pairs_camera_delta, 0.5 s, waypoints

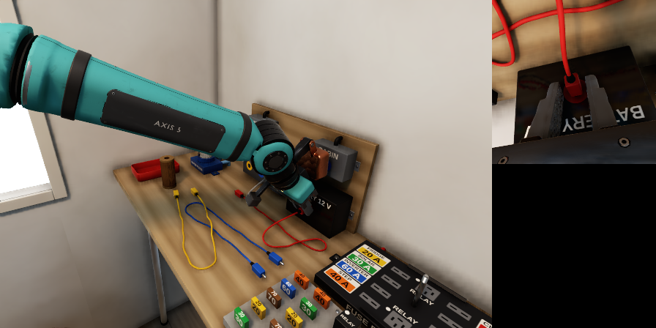R 139 104 671, 44 61 66, -59 -37 72, 26. Camera 436, 3 -90 -43

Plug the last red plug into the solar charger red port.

position x=-33 y=-13 z=-17 rotation rx=+1.8 ry=-14.2 rz=-8.4 grip=+3
